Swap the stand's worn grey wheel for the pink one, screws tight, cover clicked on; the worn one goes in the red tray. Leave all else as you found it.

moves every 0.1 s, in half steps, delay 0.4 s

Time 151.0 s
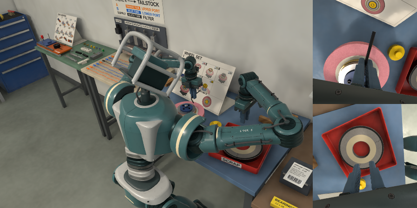C535 R577700486500600501429500430020e588651411 L528713562506600497572494431005e453660588

L504500493500520500500
L503500495500512500500e503496499
hold
R500502500
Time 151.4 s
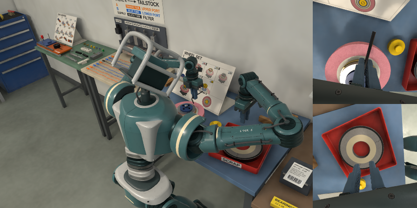C535 R577700486500600501429500430020e588651411 L530713560506600496558494419005e455660587

hold
L500500500500504500500
L502500497500514500500
L505502491500526500500
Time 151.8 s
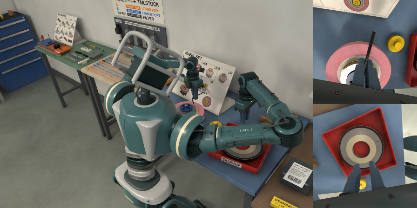C535 R577700486500600501429500430020e588651411 L530713559505600496554494416005e455660587

L507502488500530500500
L506500490500528500500
L502500492500518500500
hold
